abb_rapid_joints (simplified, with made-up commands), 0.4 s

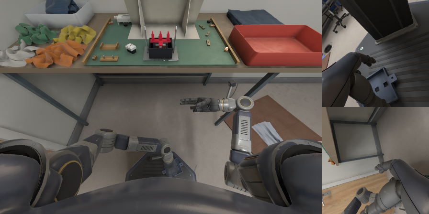R joints 75 21 -57 94 98 -99 59, 387 -139 703, -30 92 26, 62 39 -68, 96, tips 15 -12 123, 24 106 124, 6 106 125, -10 40 66, -22 39 60. L joints 9 29 -110 69 73 -57 -93, 118 -48 316, 0 0 -100, 93 36 0, 96, tips 15 12 123, 23 -106 124, 6 -106 125, -10 -40 66, -21 -39 59. Torso joints 286. Base. Head 0 58. Camera 101 -1 1133, 53 0 -85, 0 -100 0
T_ROB_R: MoveAbsJ [75.0,21.1,-57.5,94.0,98.3,-99.3,59.0], v10, fine, tool0;
T_ROB_R: g_MoveTo 96.0;
T_ROB_R: Set_thumb [15.5,-12.3,122.9];
T_ROB_R: Set_index [23.9,105.7,124.3];
T_ROB_R: Set_middle [6.2,106.2,125.2];
T_ROB_R: Set_ring [-9.9,39.7,65.7];
T_ROB_R: Set_little [-21.7,38.6,59.7];
T_ROB_L: MoveAbsJ [9.2,29.1,-110.0,69.3,73.4,-57.1,-93.5], v10, fine, tool0;
T_ROB_L: g_MoveTo 96.0;
T_ROB_L: Set_thumb [15.4,11.8,122.8];
T_ROB_L: Set_index [23.4,-105.8,124.2];
T_ROB_L: Set_middle [5.8,-105.9,125.1];
T_ROB_L: Set_ring [-9.8,-40.4,66.1];
T_ROB_L: Set_little [-21.0,-38.8,59.4];
Set_torso [286.1];
Set_base [0.0,0.0,0.0];
Set_head [-0.1,58.1];

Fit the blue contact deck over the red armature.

T_ROB_R: MoveAbsJ [75.0,21.0,-57.5,94.0,98.2,-99.3,59.0], v10, fine, tool0;
T_ROB_R: Set_thumb [15.1,-11.5,122.7];
T_ROB_R: Set_index [23.9,105.8,124.2];
T_ROB_R: Set_middle [6.4,106.4,124.9];
T_ROB_R: Set_ring [-9.9,39.5,65.6];
T_ROB_R: Set_little [-21.3,38.6,59.0];
T_ROB_L: MoveAbsJ [5.9,27.6,-107.4,62.4,77.2,-55.3,-99.9], v80, fine, tool0;
T_ROB_L: Set_thumb [15.5,11.9,122.7];
T_ROB_L: Set_index [23.2,-106.0,124.2];
T_ROB_L: Set_middle [5.8,-105.6,125.3];
T_ROB_L: Set_ring [-9.9,-40.5,65.7];
T_ROB_L: Set_little [-20.6,-38.8,59.3];
